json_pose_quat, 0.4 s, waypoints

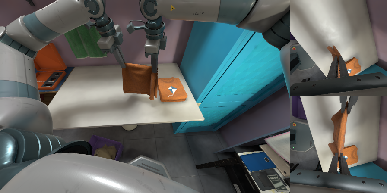R 550 110 275, 19 -4 -98, 98 6 18, 8. L 539 281 274, 21 -12 -97, 98 6 20, 7. Base. Head 18 50. Camera 129 26 568, 61 20 -77, 31 -95 0
{"right": {"position": [0.550, 0.110, 0.275], "rotation": [0.081, 0.682, 0.725, 0.050], "gripper": 0.008}, "left": {"position": [0.539, 0.281, 0.274], "rotation": [0.119, 0.683, 0.720, 0.029], "gripper": 0.007}, "base": [0.000, 0.000, 0.000], "head": [0.312, 0.874]}

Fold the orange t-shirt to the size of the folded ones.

{"right": {"position": [0.508, 0.161, 0.271], "rotation": [0.059, 0.710, 0.701, 0.040], "gripper": 0.006}, "left": {"position": [0.510, 0.333, 0.270], "rotation": [0.102, 0.712, 0.694, 0.015], "gripper": 0.005}}
